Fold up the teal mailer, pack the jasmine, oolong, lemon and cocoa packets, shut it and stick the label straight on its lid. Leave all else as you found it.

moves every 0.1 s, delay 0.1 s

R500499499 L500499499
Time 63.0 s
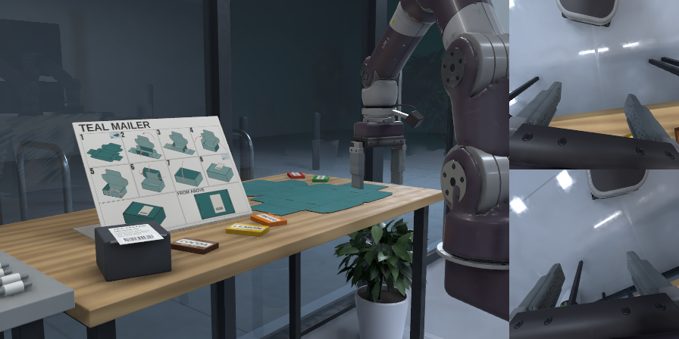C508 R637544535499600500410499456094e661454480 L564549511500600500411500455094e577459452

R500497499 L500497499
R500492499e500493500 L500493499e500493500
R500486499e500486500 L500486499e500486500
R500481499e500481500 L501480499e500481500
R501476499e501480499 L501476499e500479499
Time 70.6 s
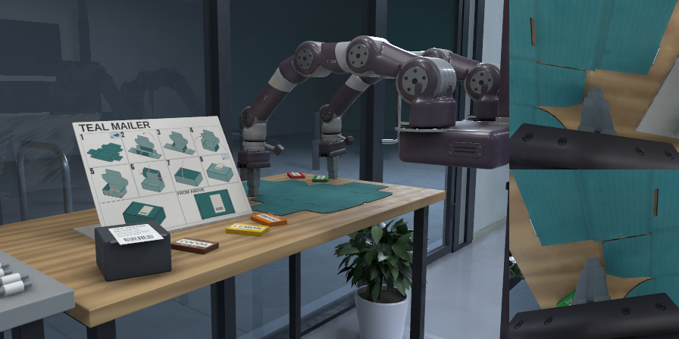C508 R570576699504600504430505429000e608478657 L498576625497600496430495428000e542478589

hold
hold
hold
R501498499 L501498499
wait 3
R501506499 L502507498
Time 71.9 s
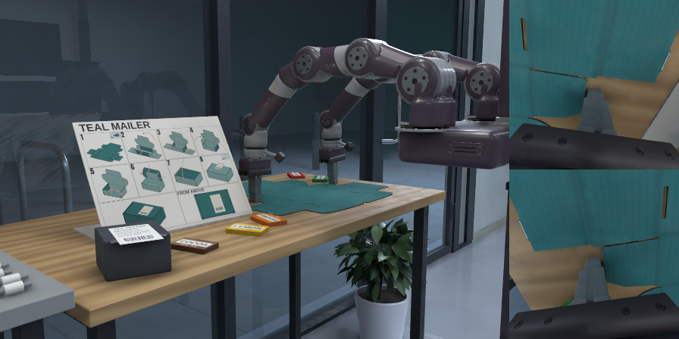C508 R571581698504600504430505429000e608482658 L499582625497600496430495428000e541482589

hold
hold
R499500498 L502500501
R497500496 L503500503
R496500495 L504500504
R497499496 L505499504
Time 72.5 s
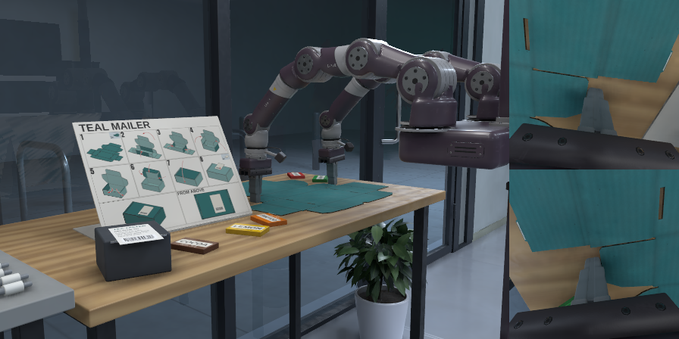C508 R569581697504600504430506429000e607482657 L500582626496600496431494428000e542482590

R498495497 L504495503
R498489497 L504489503
R496480494499500502500 L506480505502500499500
R493475491498500503500 L509475507503500498500
R489473486497500503500 L513473511503500497500
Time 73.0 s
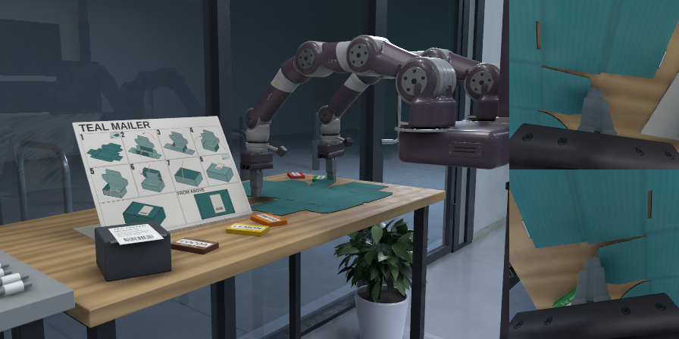C508 R568574696503600504430505429000e608476656 L501574627497600497431495428000e543476590

R488477486496500503500 L514477512503500496500
R499494497495500504500 L503494501504501496500
R511513511496500504500 L490513488504501496500
R513528513 L487527487
R509533507499500501500 L493532492
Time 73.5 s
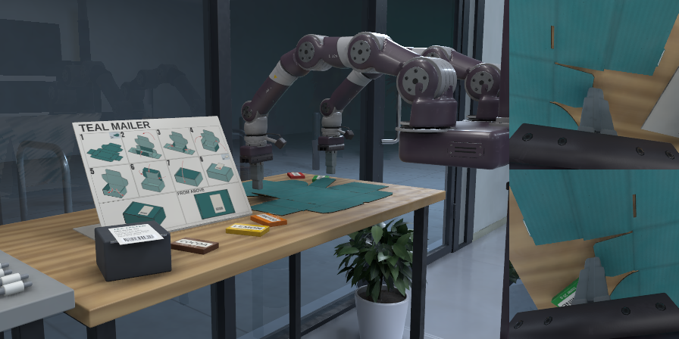C508 R569574697498600498430497429000e610477658 L500575626503600502430503429000e541477587

R503522500 L500522498
R498506496 L504506502
R498499495 L505499502
R498496496 L504499502
R496488495
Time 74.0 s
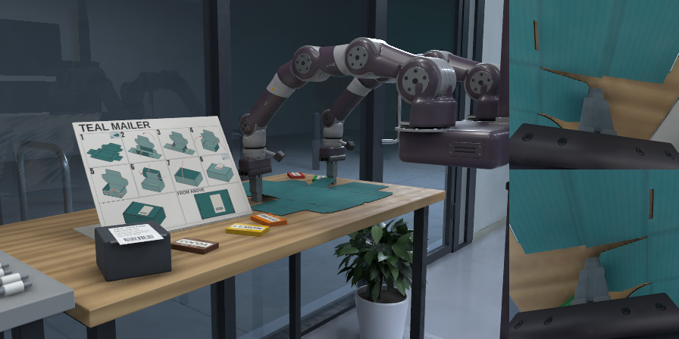C508 R569579696498600497430496429000e609481659 L501581626502600502430503429000e541481588

R493479493
R489475488
R484475482 L501499500
R476479474
R471486468
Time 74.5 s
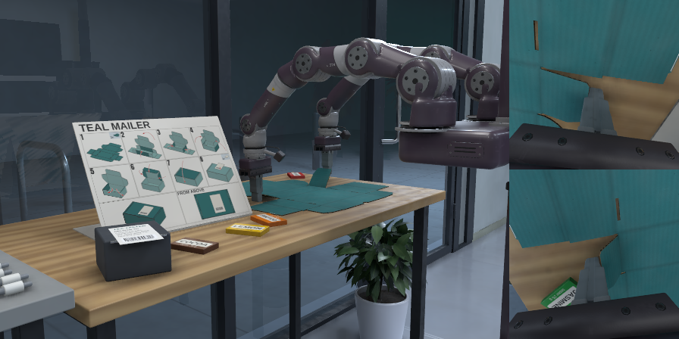C508 R561568689498600497430496429000e606472653 L501581627502600502430503429000e541481588

R470502468
R473516471
R481525479
R490527487 L502497500
R496520494 L504488502
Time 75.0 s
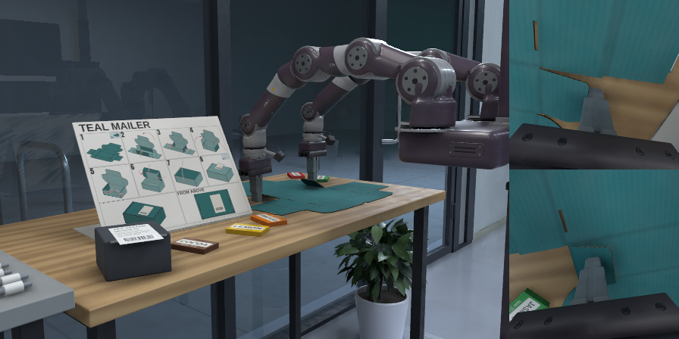C508 R548577676498600497430497429000e598482646 L501581627502600502430503429000e541481588

R500511498 L507479506
L512474511
L517475516
L525480524
L530488531
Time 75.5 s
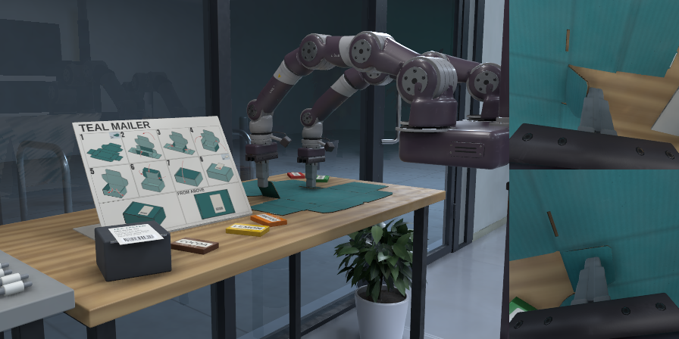C508 R548579675497600497430496429000e598483646 L510568636502600502430503429000e547472591

L531503532
L528517528
L521526520
L513528511
R501504499 L506520505
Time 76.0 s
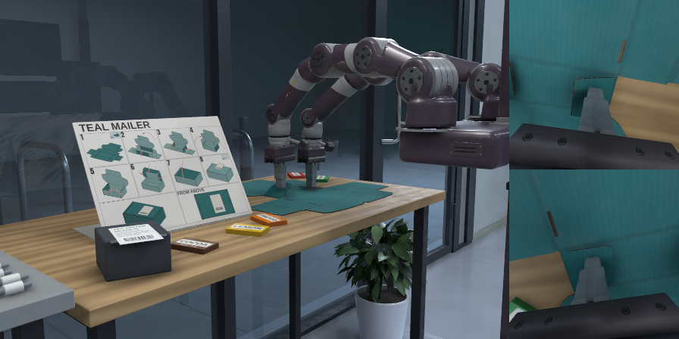C508 R548579675497600497430496429000e598483646 L521579648502600502430503429000e553481600

L502511501
hold
L500504499
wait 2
R501502499 L500502499
R503497501 L499497498
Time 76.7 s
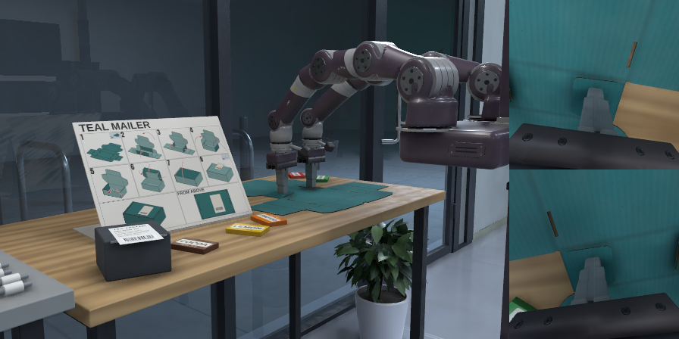C508 R548579675497600497430496429000e598484646 L522580648502600502430503429000e553483600

R509481507 L493481492
R517466515 L485466482
R530469522501500500500 L480470468500500501500
R542483525502500498500 L476483457499500501500
R549494522 L479494451498500501500
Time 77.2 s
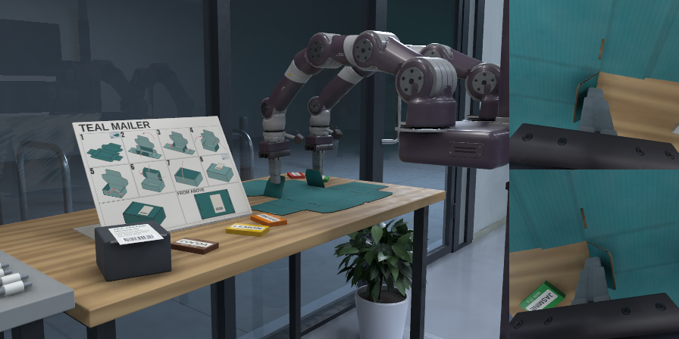C508 R560568684498600499430498429000e605470650 L513569636501600502430503429000e549470592

R552499516502500498500 L485499447497500502500
R554501511502500498500 L491501446
R555502508502500498500 L493502445498500502500
R555503507502500497500 L494503444497500502500
R555504507 L495504445497500502500
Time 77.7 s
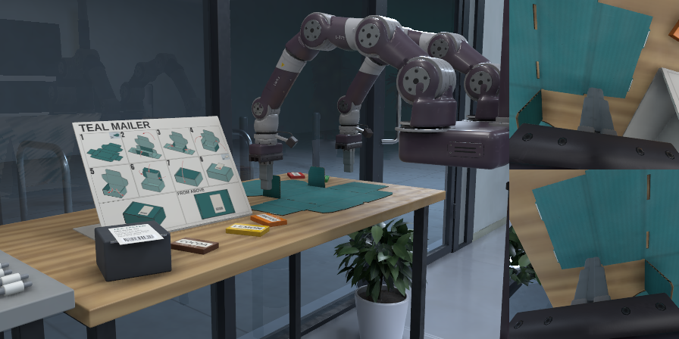C508 R591569691501600502430502429000e618459655 L507570604498600498430497429000e544460579

R554508507501499498500 L495509446
R550513507501499498500 L495514450498500501500
R534518504501500498500 L497518465
R518520502 L498520481
R508513501 L499514492
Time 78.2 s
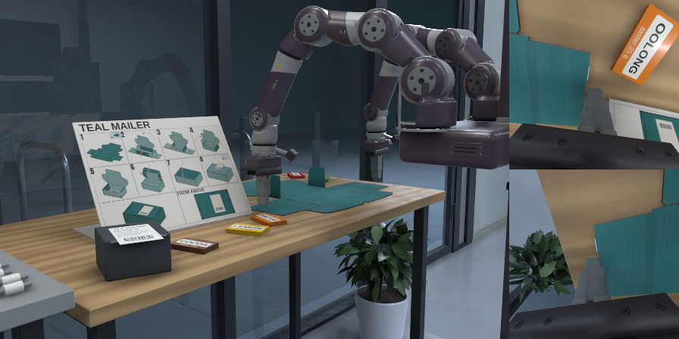C508 R610578694503600503430505428000e627461661 L505579585497600497430496429000e539462570

R503504500
hold
hold
R502499501 L502499500500499501500
R502501503 L503501501
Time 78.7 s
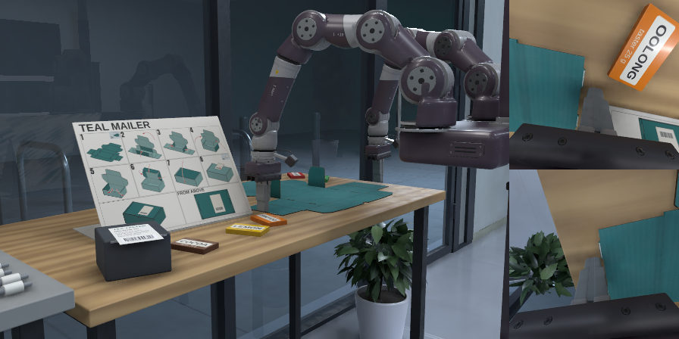C508 R610578694504600504430505428000e627462662 L505579585496600496431495428000e539462570

R501503502 L503503501
R501504500 L502504500
R500504499 L501504500
R499504498 L501504500
R498502497 L503502501
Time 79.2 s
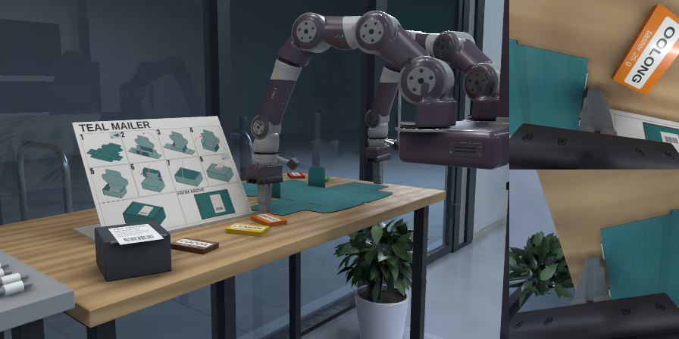C508 R610581694504600503430505428000e627464663 L505582586496600496431495428000e538464571

R498500497 L504500503
R498499496 L504500503
R497498496 L504499503
R497493497 L504494503
R497487496 L505487503
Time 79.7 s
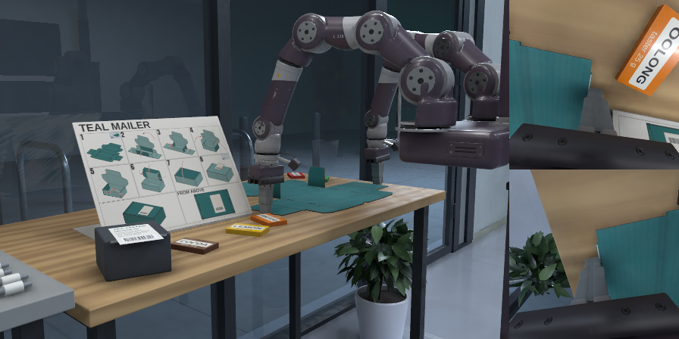C508 R609580694504600504431506428000e626463662 L506581587495600496430494428000e539463571

R496480493499500502500 L507479505
R493474490498500502500 L510474508502499498500
R488471485497500503500 L514472513503499496500
R483472480496501504500 L519473517504500496500
R477477474 L526477525503500497500
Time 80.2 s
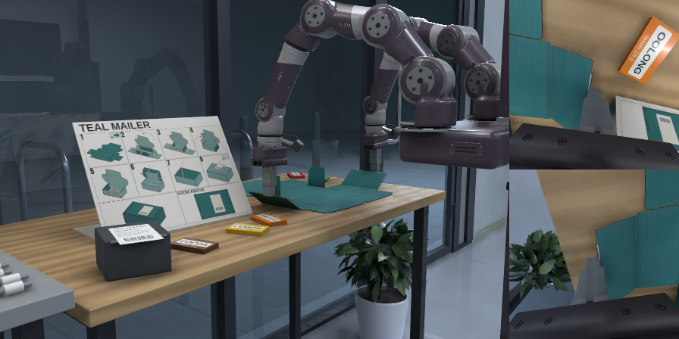C508 R604566689501600502431502428000e627452655 L511567592498600498430497428000e546452571

R475484472 L528483527
R493496491 L510496508
R515506514e507504515 L487507484e497503497
R523509523 L478509475
R524507518 L482507475
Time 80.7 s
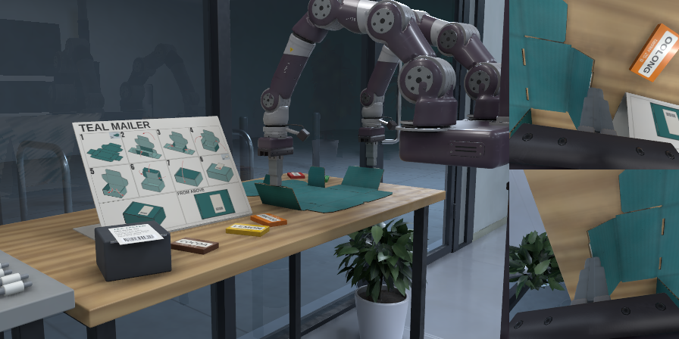C508 R604564689500600500430500428000e627450655 L511565592500600499430499428000e546451570

R529503496 L504504471
R532501473501500499500 L529502469499500502500
R525504458502500498500 L543504476
R513510453502500498500 L547510489498500502500
R496519458e493500491 L542519505e509506521
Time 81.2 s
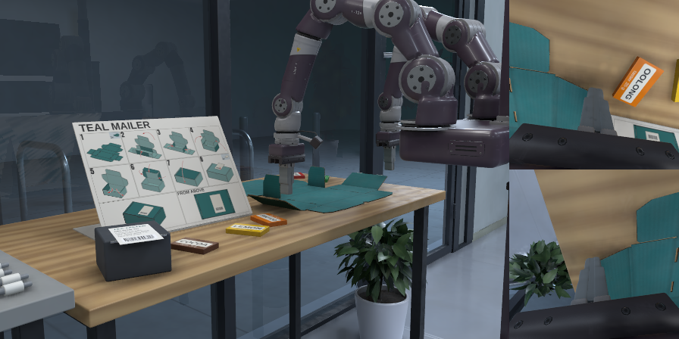C508 R617568672502600503430504428000e630446652 L528569580496600498431496428000e551447566

R485526465501500499500e474517490 L535526516498500501500
R482525474501500498500 L525525518
R486518483 L516518515
R493509491 L509509507
hold
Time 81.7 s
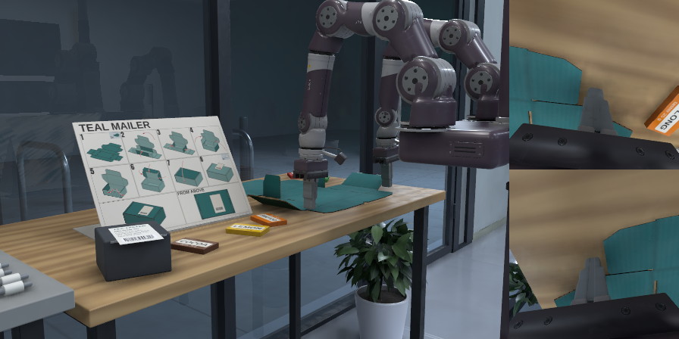C508 R609578663504600504430506428000e620454647 L537579588496600496431494428000e555455576

R501500498
hold
hold
hold
hold
R500502501 L501502502
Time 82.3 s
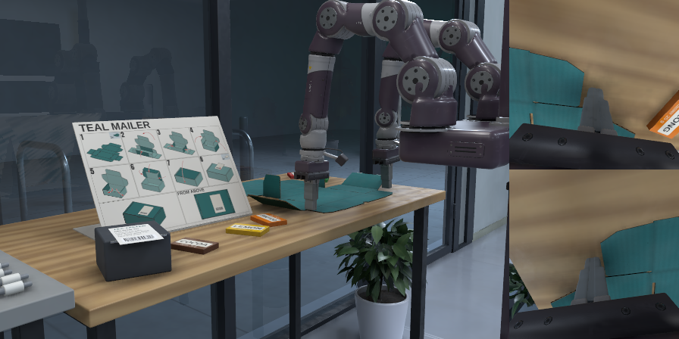C508 R609578662504600504430505428000e620454647 L537579588496600496431495428000e554455576

R500506502 L502505503
R500506500 L502506503
R499504499 L502505502
R498502497 L502502502500499500500
R498500496 L503500502
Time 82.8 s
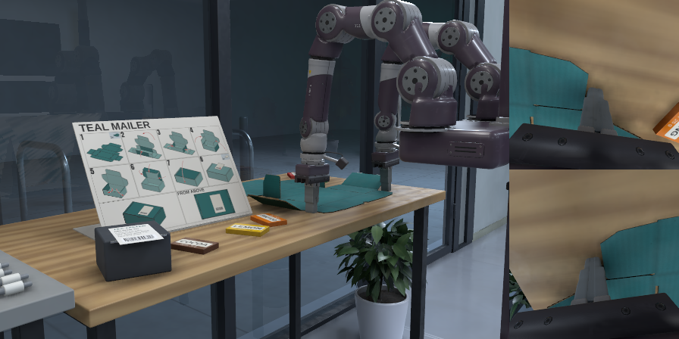C508 R609581662504600504430505428000e619457648 L538582589496600496431494428000e555457578

R497499496 L504500503
R497498497 L505499503
R498494497 L504495502
R498488496 L504489503
R496482494498499501500 L506481505501501498500
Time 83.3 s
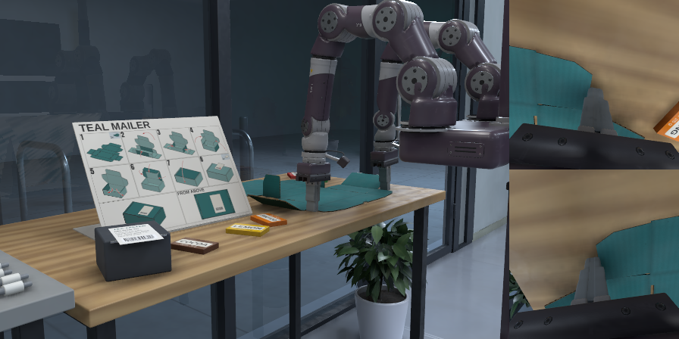C508 R608578662504600504430506428000e619454646 L539580590496600495431494428000e556456578

R494477492497499501500 L508477507501501496500
R490475488495500501500 L512475511501500494500
R489478487493500500500 L513478512501500493500
R500494498493500501500 L502494500501500494500
R512513511494500502500 L490512488502500495500
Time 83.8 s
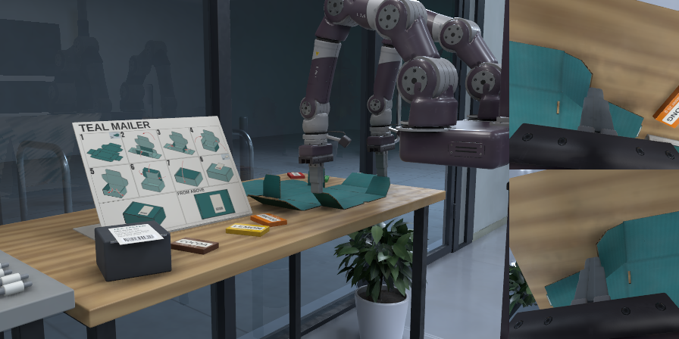C508 R605568658504600496431500428000e620446644 L542570593504600496431500428000e558448577

R513527513 L488527487502500496500
R508533507 L493533492
R503522500 L499522497
R499507496 L503506501500500501500
R498499495 L505499503
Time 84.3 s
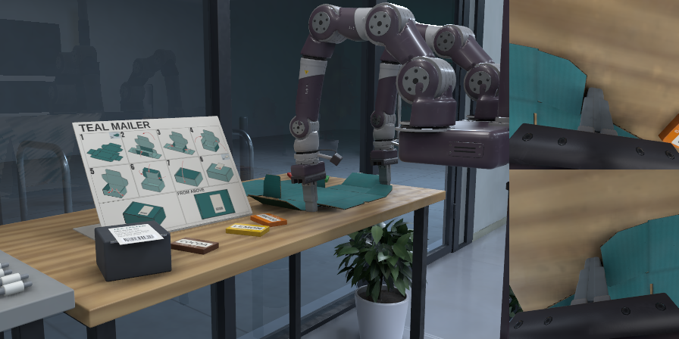C508 R608580662503600493431497428000e619456652 L539581590508600497431504428000e551457578

R498497496 L504499502
R496489496 L502500501
R493480493
R488475488
R484475482 L501499500
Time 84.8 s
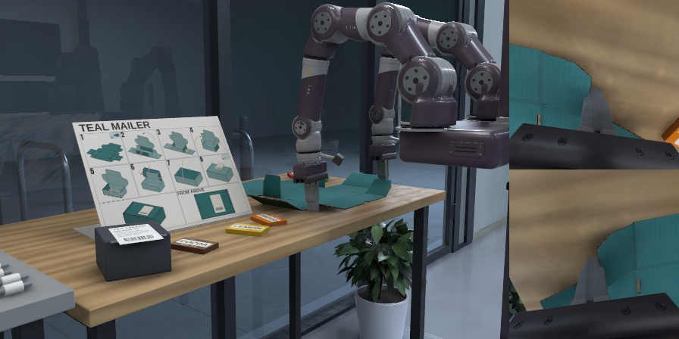C508 R605573658503600493431497428000e619450646 L540581591507600497431503428000e551457578

R477480474
R471487469
R470502468
R473516471
R481525479500500502500
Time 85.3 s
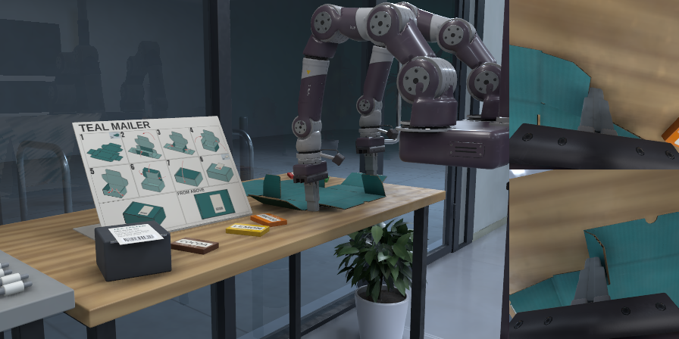C508 R589572642503600494431497428000e610449634 L540581591507600498431503428000e551457578

R489527487502500503500 L501498500
R496520494 L504489503
R500511498500500502500 L507478506
L512474511
R501503499 L517475517
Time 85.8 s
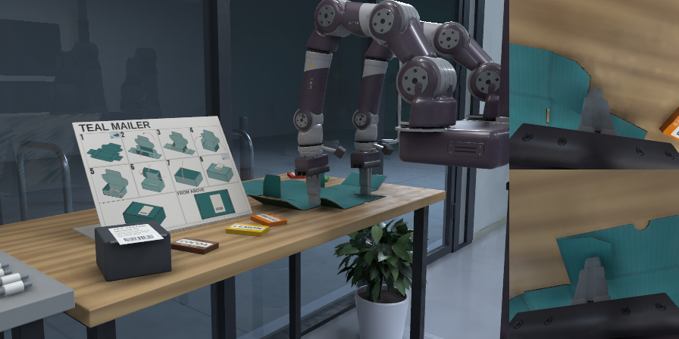C508 R587579640499600495431496428000e605456633 L542574594507600498431503428000e556451578

L524481524
L530489531
L531503532
L528517528
L520526520502500501500
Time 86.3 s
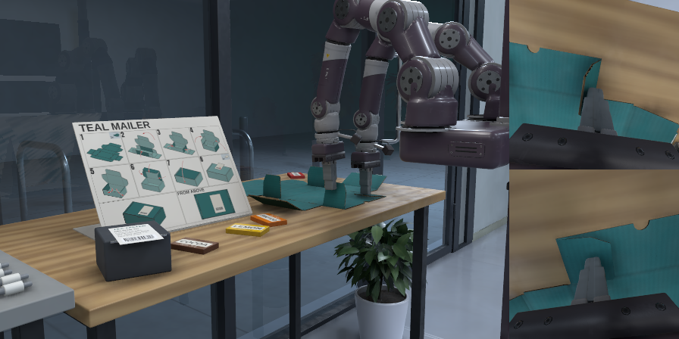C508 R587579639499600495431496428000e605456633 L557572609507600497431502428000e567450587

L512528512503500502500
L506520506
L503511501
L501504500501500500500
hold
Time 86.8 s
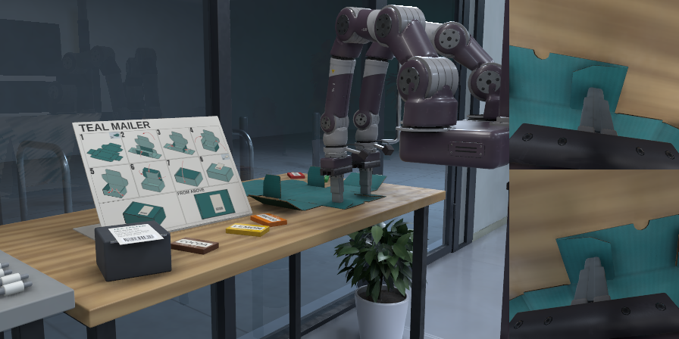C508 R587579639499600496431496428000e605456633 L560580612505600500431503428000e569457592

hold
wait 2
R501501499 L501501500
R502496501 L500496498
R508480507498500498500 L493481492499500498500
R515464515499500497500 L486465484498500498500
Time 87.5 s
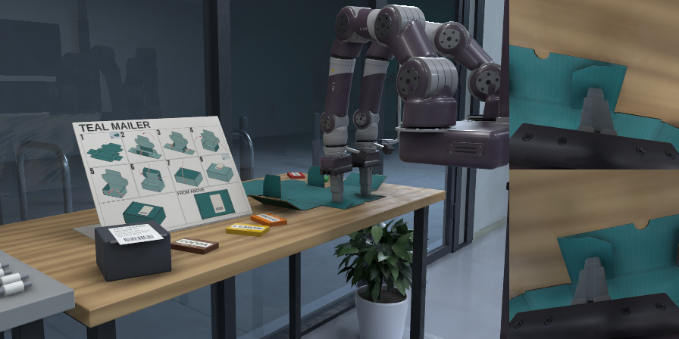C508 R589573642501600494431496428000e608453633 L558574610506600499431504428000e568454589

R522460521505500497500 L481461477497500504500
R524465523510499498500 L479465474498500510510
R513476512507496500500 L491472485504501509509
R501486498501493501500 L506481496510501505526
R494491492498491501500 L512492498513501506500
